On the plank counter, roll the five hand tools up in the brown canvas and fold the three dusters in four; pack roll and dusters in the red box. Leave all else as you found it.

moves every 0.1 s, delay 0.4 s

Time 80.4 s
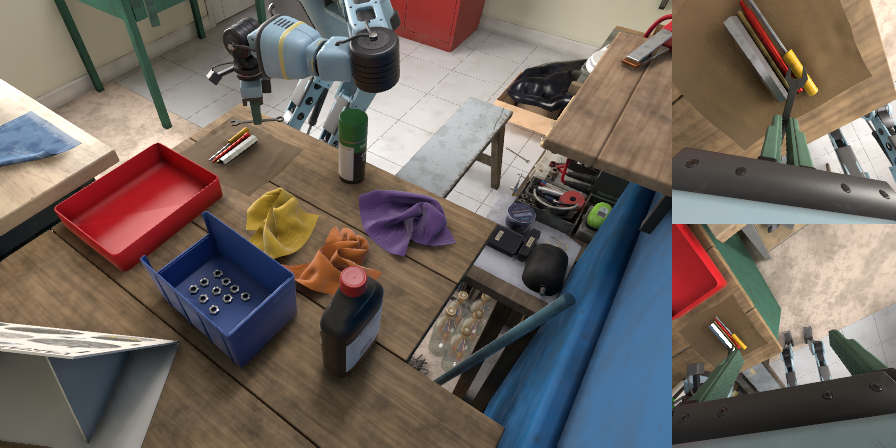C549 R387619515500600500440500580110e368586587 L448674489500600501484499599008e517615455

L488502493500484500500
L488502493500484500500
L488503493499484500500
L488504493499484500500e489501500
L488504493500484501500e491499500
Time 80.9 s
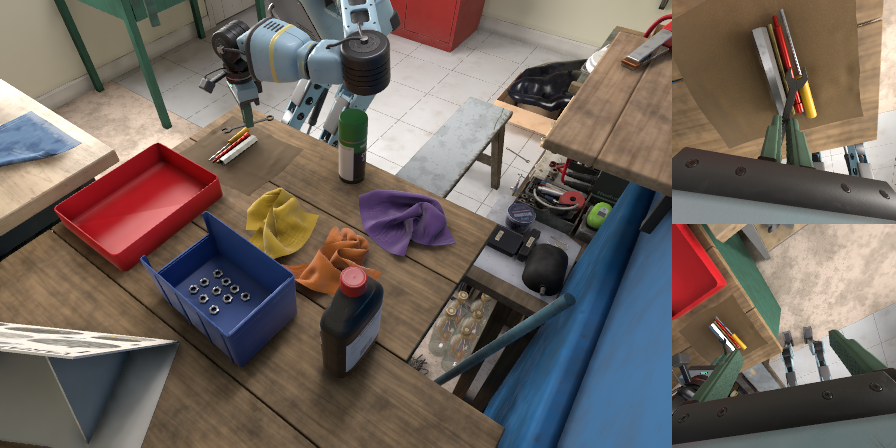C549 R387619515500600500440500580110e368586587 L442675486500600501455500589008e513616455

L488503493500484501500
L489505494500486500500
L491506494500489500500
L494509495500493500500
L497510496
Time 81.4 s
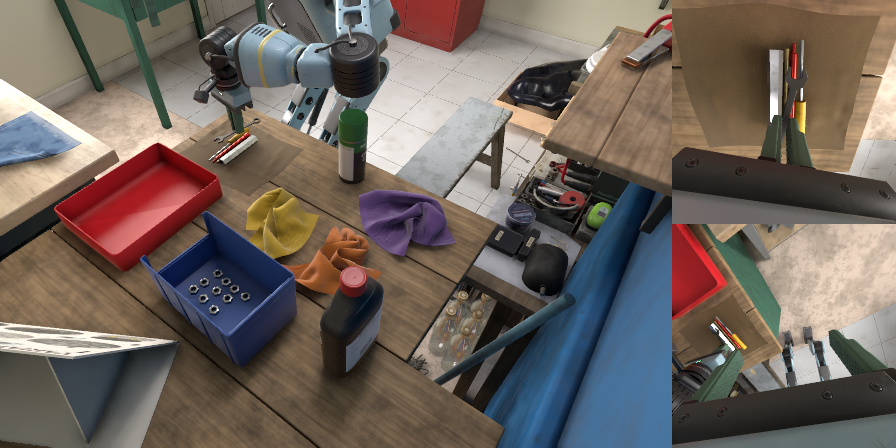C549 R387619515500600500440500580110e368586587 L436677482500600500430500572008e508617455

L499507498
hold
hold
hold
L500501500
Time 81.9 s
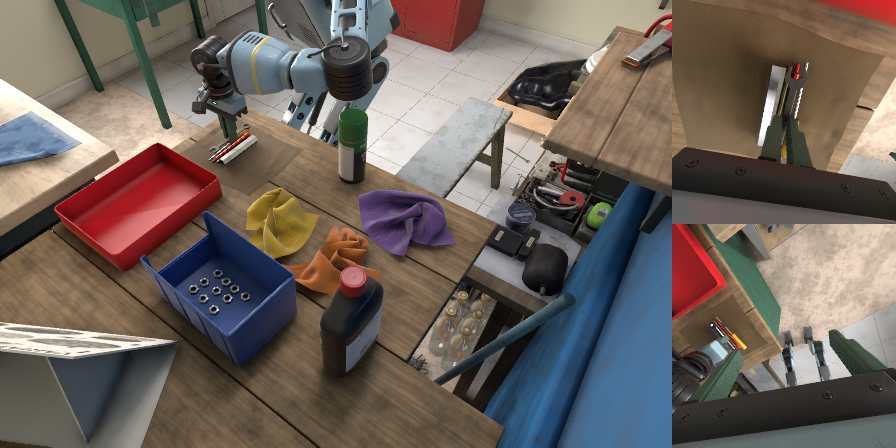C549 R387619515500600500440500580110e368586587 L431681479501600500419500559008e505619455

L500502500
L500503501
L500503501
L500503500
L500503500
L501503500
L501503500
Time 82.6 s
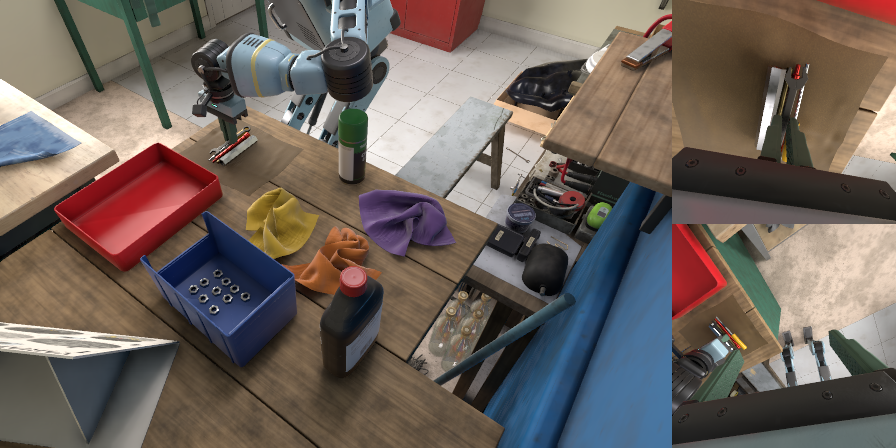C549 R387619515500600500440500580110e368586587 L431682479500600500419500559008e504619455

L500503500
L500503500
L500503500
L500503500
L500503500
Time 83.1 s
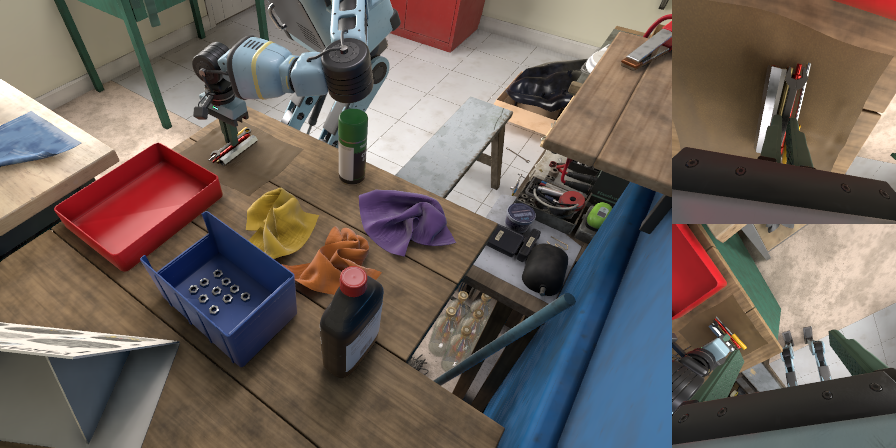C549 R387619515500600500440500580110e368586587 L432684479500600500419500559008e505620455

L500503500
hold
L500500500
hold
hold
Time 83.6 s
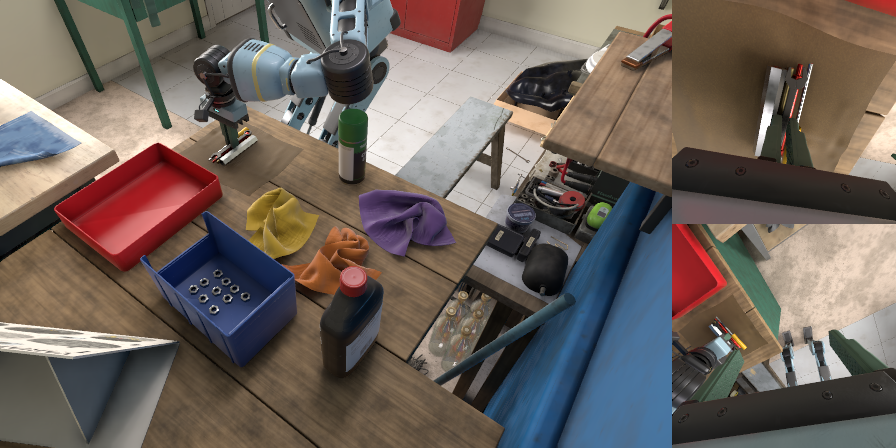C549 R387619515500600500440500580110e368586587 L432685479500600500419500559008e505621456

hold
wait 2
L500500500500500500510
L500500500500500501507
hold
L500500500500500500500
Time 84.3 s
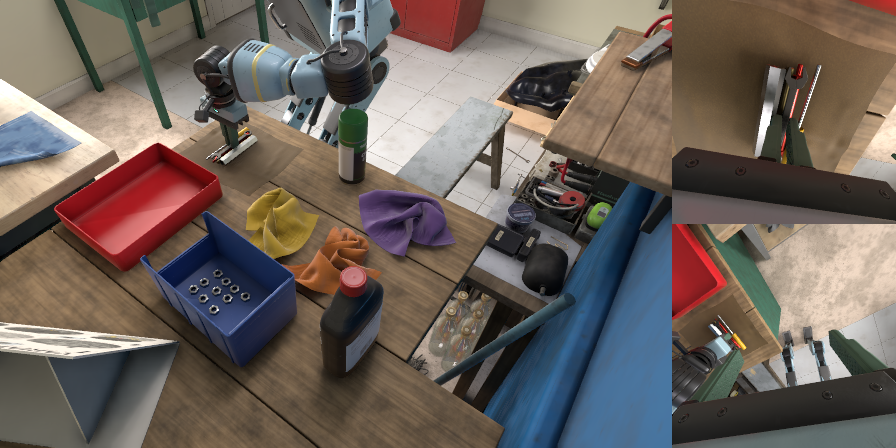C549 R387619515500600500440500580110e368586587 L432686479500600500419500559008e505621456

hold
hold
hold
hold
L500490500
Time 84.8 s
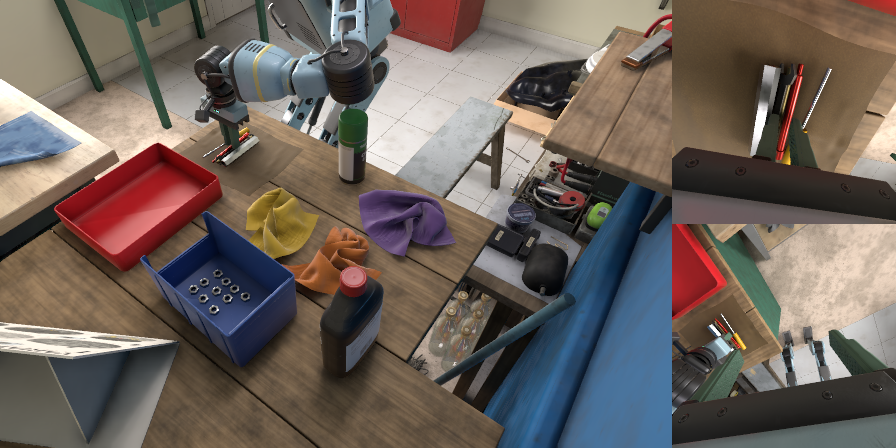C549 R387619515500600500440500580110e368586587 L432686479500600500419500559015e505621456

L501479500500500500503
L504469499
L508465498500500500508
L512463497
L516465496500500500506
L516468495
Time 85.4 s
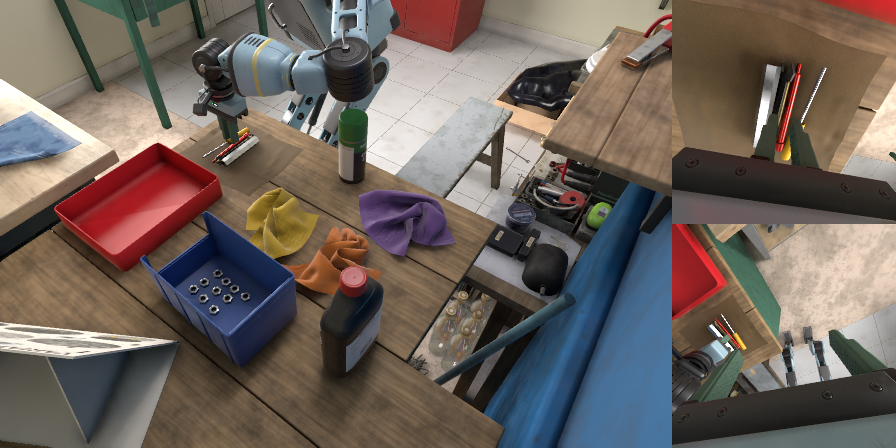C549 R387619515500600500440500580110e368586587 L432680479500600500419500559018e505619455

L514473496
L510479497
L507486498
L503493499500500499500
L501498500500500499503
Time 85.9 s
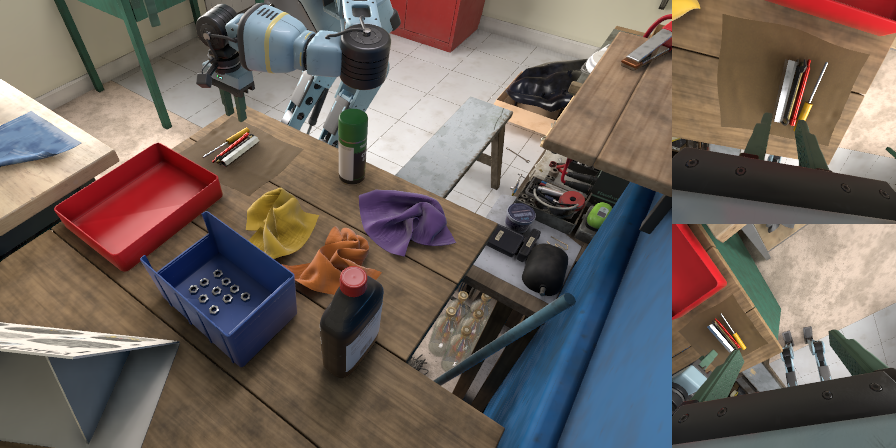C549 R387619515500600500440500580110e368586587 L439661477499600500419499559031e512612455

L500500500
hold
hold
hold
B500499501
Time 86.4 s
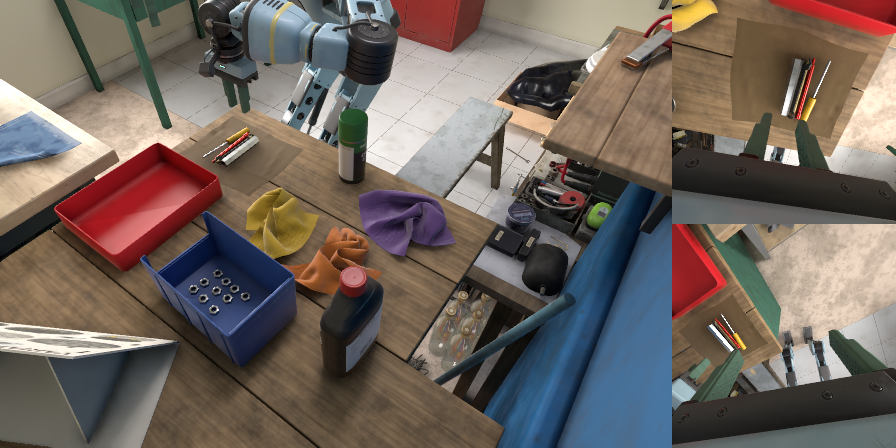C549 R387619515500600500440500580110e368586587 L441656476500600500419500559034e515610455

B501498504
B502495509
B503492514
B504489519
B505487523
B506484528
B506482532
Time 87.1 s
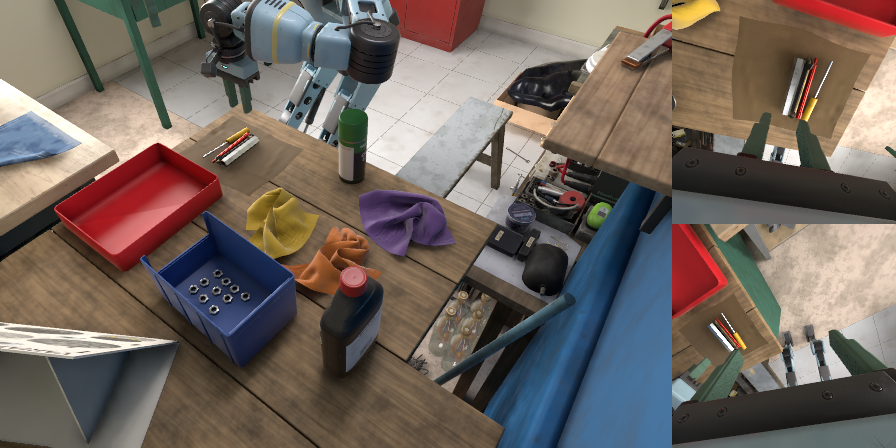C549 R387619514500600500438500579110e367586586 L442656476500600500418500557034e516610456

B507479536
B509477540
B510475544
B511473548
B511471552
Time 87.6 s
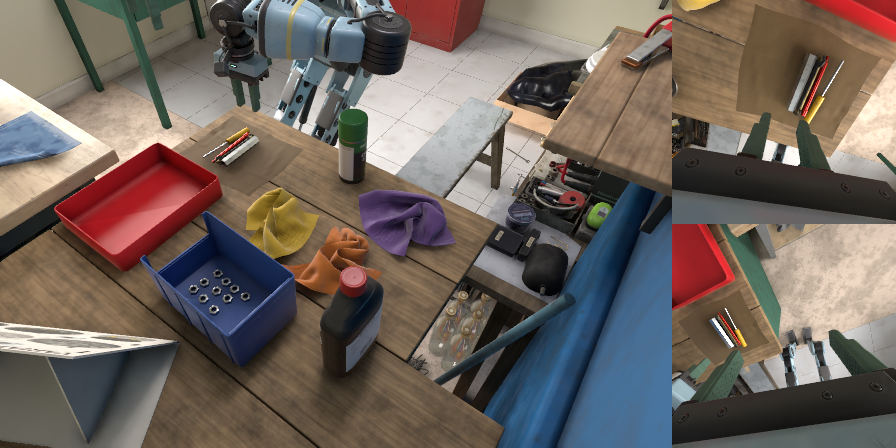C549 R389619510500600500431500572110e362586580 L447656478500600500413500549034e522610464

B512469555
B513468557
B513467559
B514465562
B515463565
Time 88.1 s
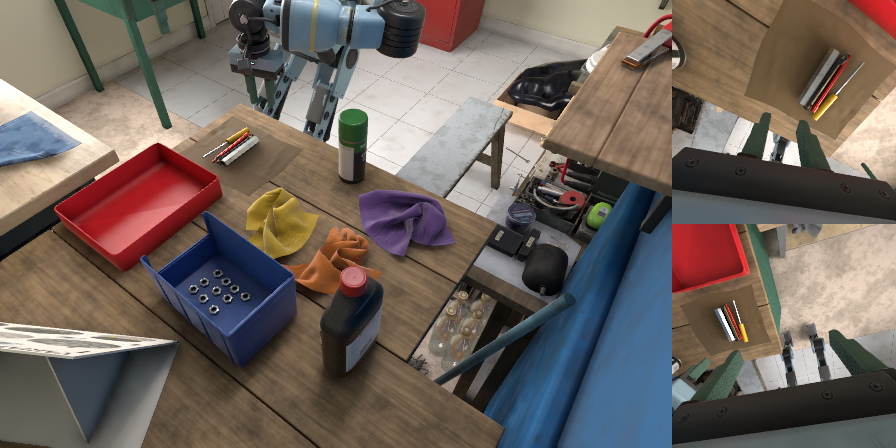C549 R392619503500600500419500559110e354586567 L456656481500600500405500533034e531610480

B515462567
B515462568
B516462569
B516461569
B517460571
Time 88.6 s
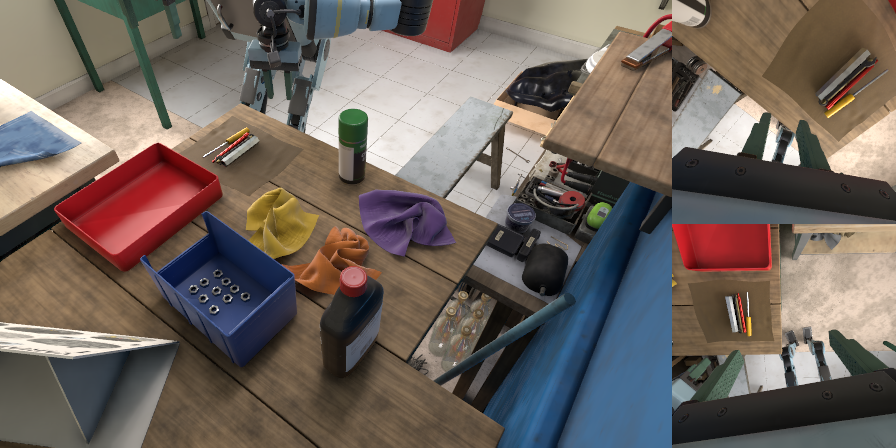C549 R399619494500600500408500539110e347586549 L465656488500600500400500510034e539610504

B516461570
B516461571
B516461570
B516461569
B516462567
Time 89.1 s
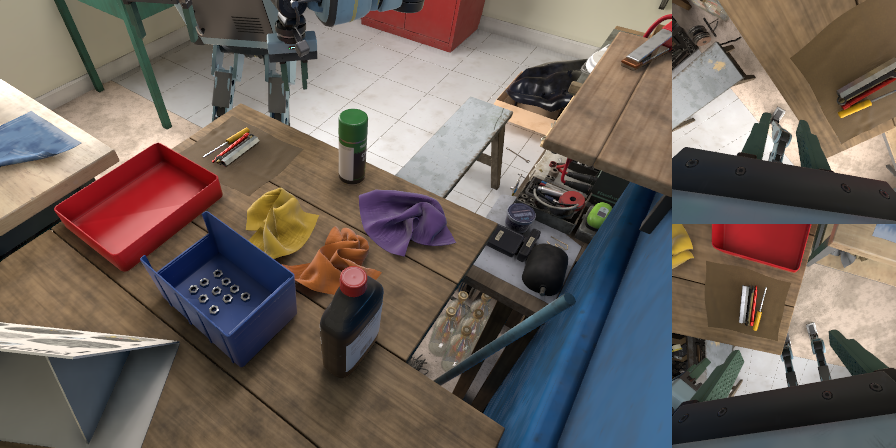C549 R408619487500600500401500513110e344586526 L474656498500600500401500484034e541610532

B515463567
B514464564
B514465562
B514466560
B513468558
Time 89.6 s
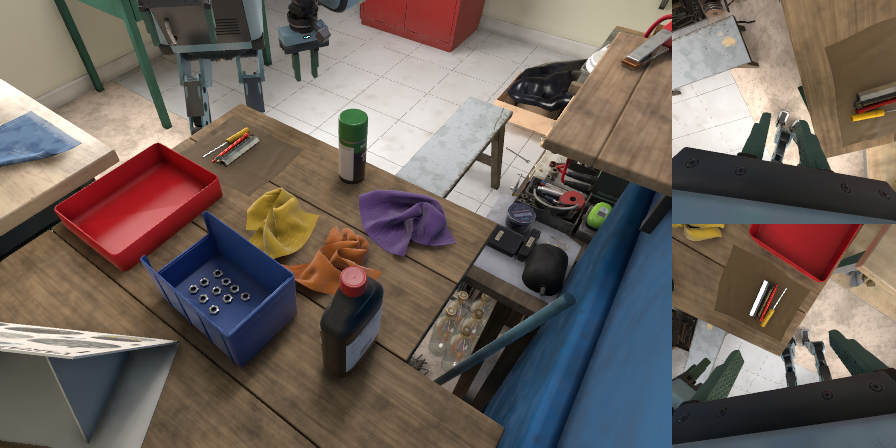C549 R419619482500600500401500488110e347586503 L480656510500600500409500459034e536610561

B512469555
B511471552
B510473548
B510475544
B509477540
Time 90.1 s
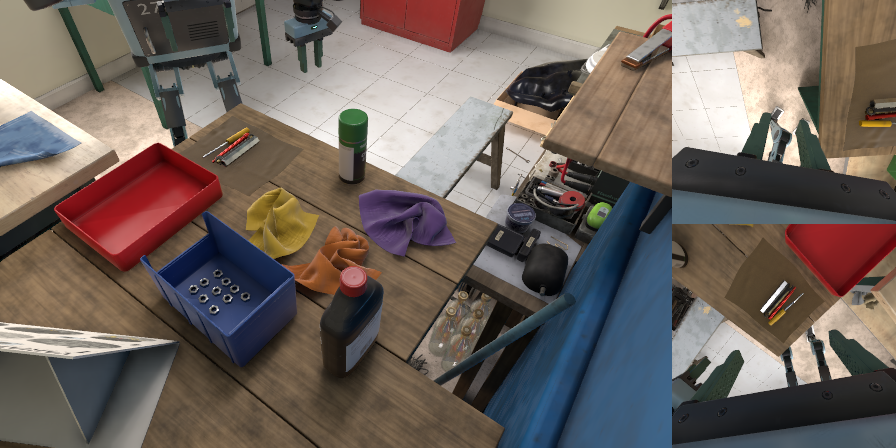C549 R429619480500600500406500466110e354586484 L482656521500600500420500440034e525610584

B508479536
B507481533
B506484528
B504487523
B503490519
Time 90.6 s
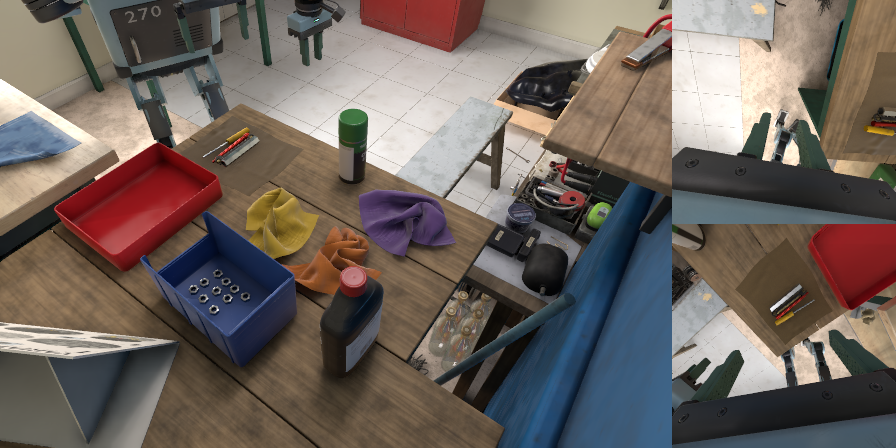C549 R437619480500600500413500450110e363586472 L482656530500600500431500427034e514610599

B503492514
B502494509
B501497504
hold
hold
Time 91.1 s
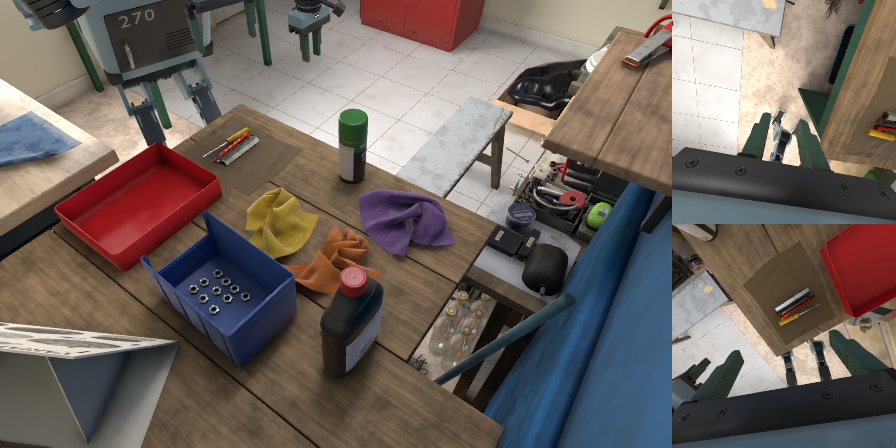C549 R441619481500600500418500443110e369586465 L482656535500600500438500421034e506610607

R497504499500503500496 L496501498500504500500
R491509497500507500489e491499493 L490502494500509500500
R487514494500511500500e484495490 L484503491500513500500
R485515494500513500493e483496489 L482503490500515500500
R484516494500513500500e482500488 L480504490500516500500
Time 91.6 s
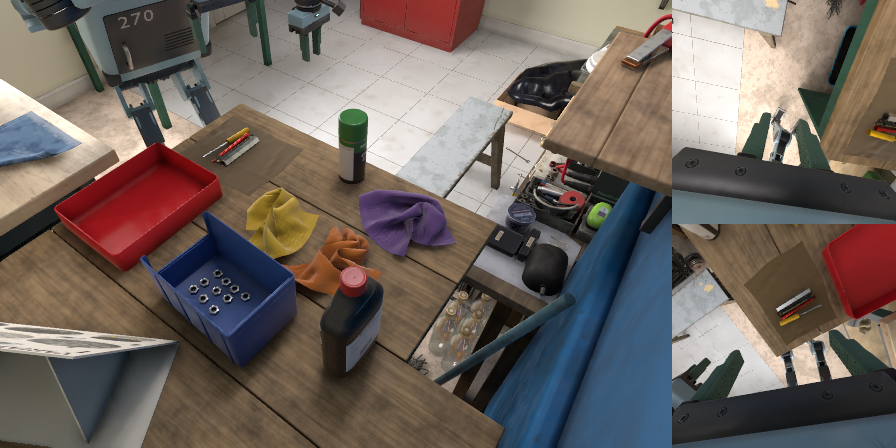C549 R441619482500600500419500442110e369586464 L482656535500600500439500421034e505610608

R484517494500513500493 L480505489500517500500
R484518493500514500500 L481505489500517500500
R484517494500514500493 L481503489500516500497
R484517494500513500500 L480504489500516500500
R484517494500513500493 L481504489500516500500
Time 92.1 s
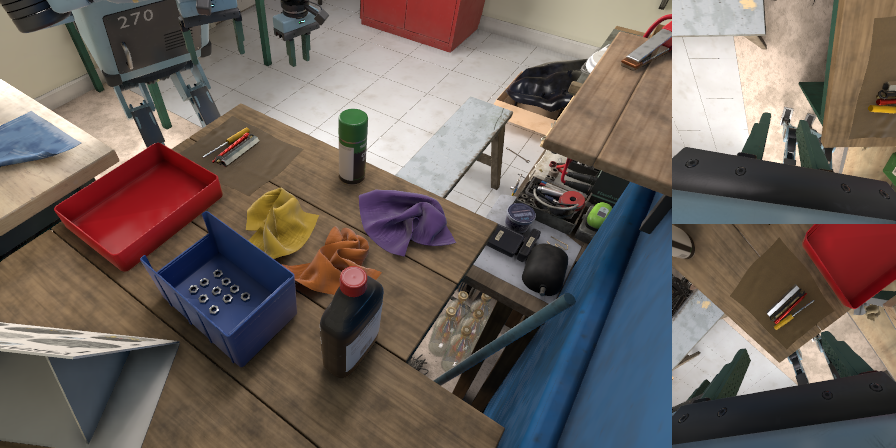C549 R434627479500600500408500460086e362585459 L472658530500600500421500439034e505611601

R484517494500513500500 L481504490500517500500
R484517494501513500493 L481504490500517500500
R484517494500514500500 L480504489500516500500
R484517494500514500493 L480504489500516500500
R485517495500513500500 L481505490499516500500
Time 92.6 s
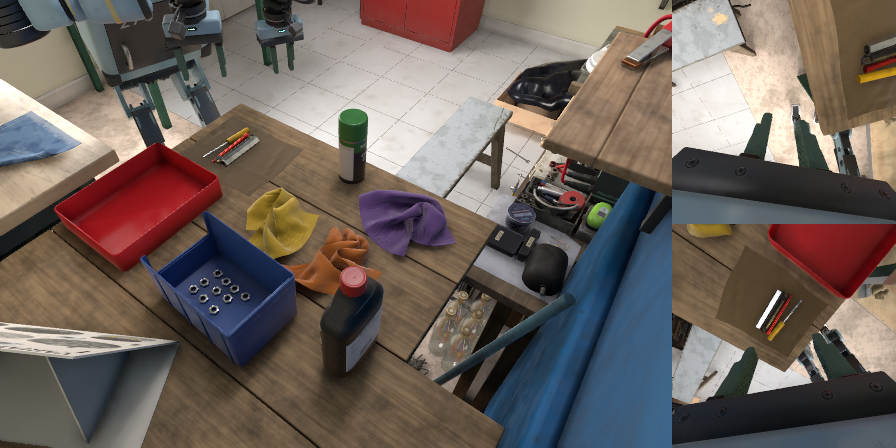C549 R425636475500600500401500485071e353589453 L462660524500600500406500466031e504613590

R485518495500513500493 L482506490499516500500e495501482
R487519497500513500500 L482507490500517500500
R487520498500513500495 L481507490500517500500
R487523499500514500500e488508496 L480509490500516500500
R487526500500514500495e490508497 L479512489500516500500
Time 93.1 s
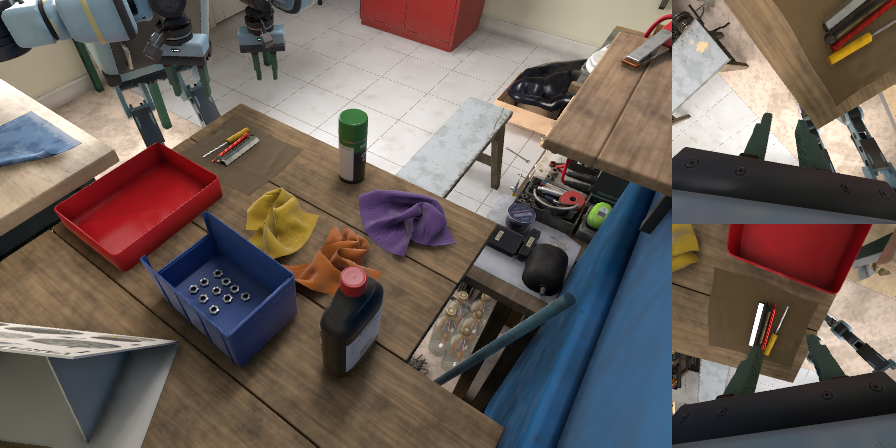C549 R417646472500600500400500510051e344594449 L452662519500600500400500496031e502616578

R488528501500513500500 L479514489500516500500
R490530503500513500496 L479515490500516500500
R491531504500513500500 L480516490500516500500
R492530505500512500496 L481516490500516500500
R492528505500511500500 L482515491500515500500
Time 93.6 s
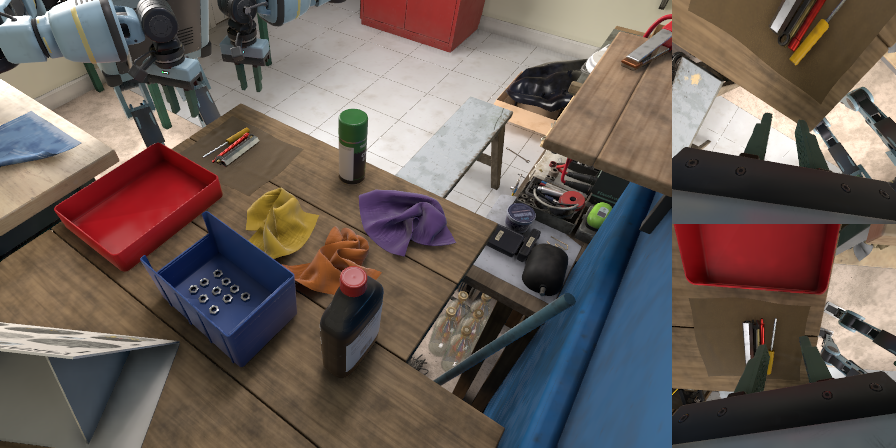C549 R410658472500600500406500535040e338599446 L441668513500600500404500527031e497618567

R493524504500510500500 L484513492500513501500
R495518503500508500500 L488510494500510500500
R496513503500506500500 L492507497499506500500
L496504499499503500500
L499501500
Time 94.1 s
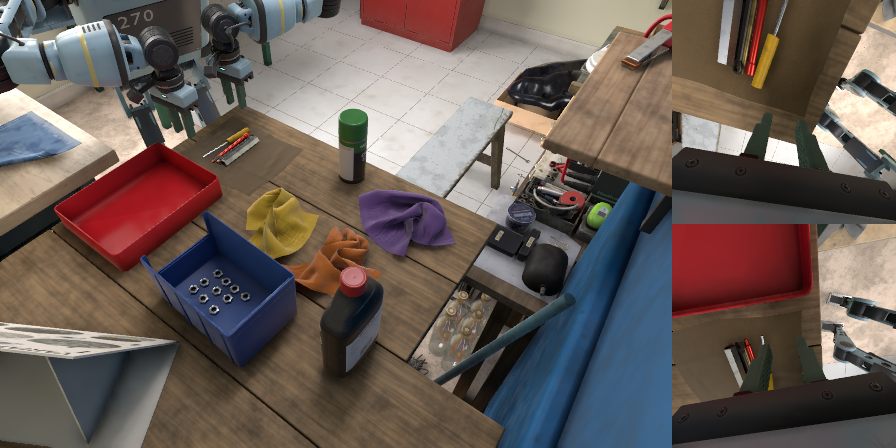C549 R405674474500600500416500555032e335607446 L431676508500600500416500554031e491623557

R501500500
hold
hold
L500500500
R500502500500500500497 L500502500
R499506500500500500497 L499506500
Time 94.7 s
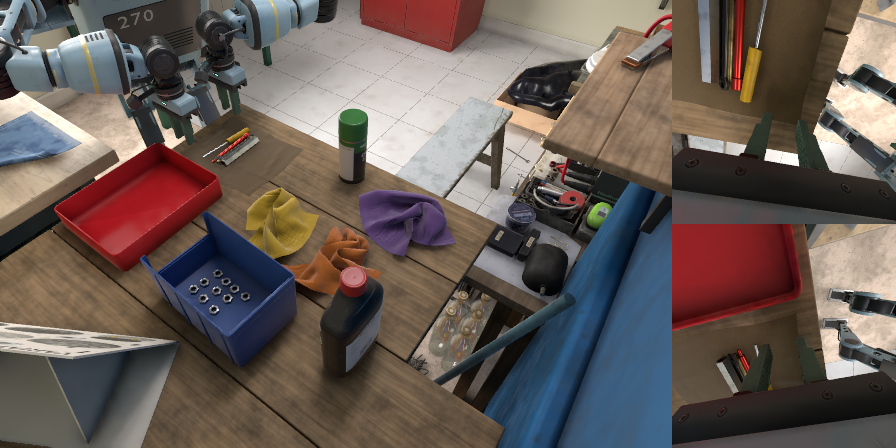C549 R404678475500600500421500561032e334611446 L428678507500600500420500561031e489624554

R499511500 L498511501
R500515499 L497515501
R500516499 L498515501500500500497
R500514500 L498514501
R500511500501500499500 L498511501
R500508500 L498508501e499501499
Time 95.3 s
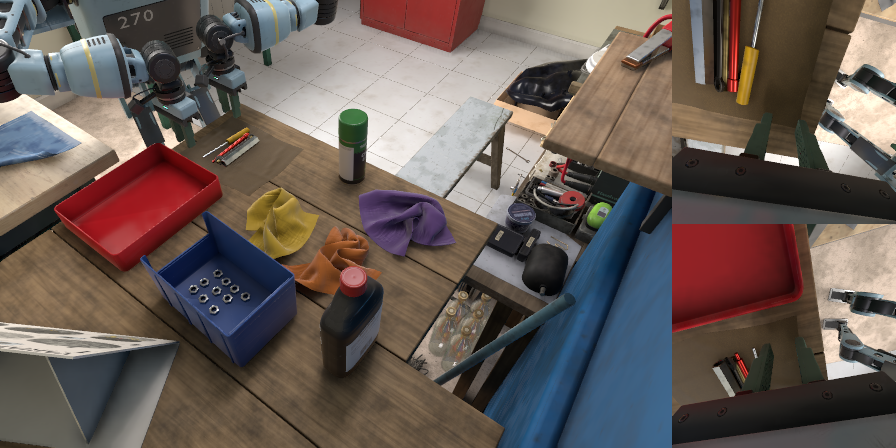C549 R403682475500600500420500561029e334612446 L427682507500600500420500560031e488626554

R499505500500500500500 L499505500
hold
hold
hold
R500501500 L500501500
